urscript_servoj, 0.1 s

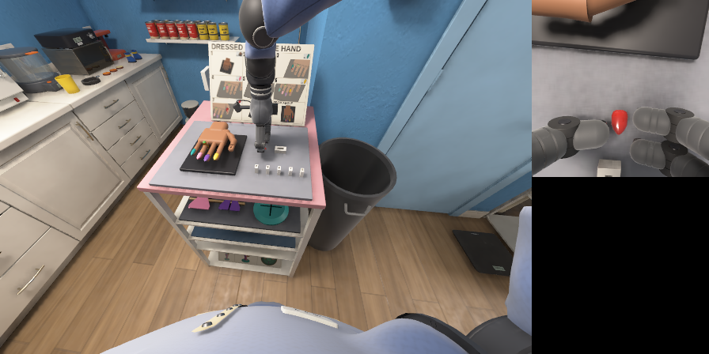R joints 134 12 -126 114 -51 30 -168, 650 30 31, 0 0 -100, 100 -5 0, 18, tips 0 -21 159, 15 20 160, -15 20 160. Torso joints 476. Camera 134 0 430, 67 2 -74, 3 -100 0
servoj([2.3469, 0.2119, -2.1972, 1.9920, -0.8835, 0.5262, -2.9377])
rq_move(224)
set_thumb([0.000, -0.021, 0.159])
set_index([0.015, 0.020, 0.160])
set_middle([-0.015, 0.020, 0.160])
set_torso([0.476])

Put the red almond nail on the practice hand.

servoj([2.3319, 0.2091, -2.2016, 1.9952, -0.8738, 0.5058, -2.9266])
set_torso([0.477])
